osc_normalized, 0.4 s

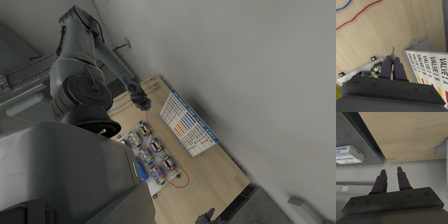R 299 -276 216, 68 1 -73, -18 97 -16, 31. L 170 431 153, 11 6 -99, 93 -37 8, 12. Base. Head 68 69. Camera 181 52 964, 14 34 -93, 93 -37 0

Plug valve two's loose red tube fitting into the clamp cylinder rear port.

[0.000, 0.000, 0.000, 0.000, 0.000, 0.000, 0.35, -0.306, -0.239, 0.228, -0.717, 0.341, 0.069, 1.00, 0.000, 0.000, 0.000, 0.000, 0.000]
